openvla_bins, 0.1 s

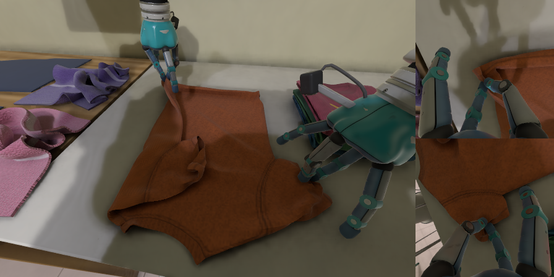R 154 56 239, -37 70 61, 90 13 41, 0, tips 0 -3 124, 75 0 122, 0 9 125, -76 0 122. L -117 -171 427, -6 69 72, 87 -32 38, 0, tips 0 7 124, 76 0 122, 0 -1 126, -75 0 121. Base. Head 9 46. Camera 242, 0 -70 -72

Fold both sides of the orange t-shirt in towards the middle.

128 128 128 128 128 128 0 128 128 128 128 128 128 128 128 128 128 128 128 130 127 128 128 131 134 0 128 128 128 128 128 128 128 128 128 128 128 128 128 128 128 128 128
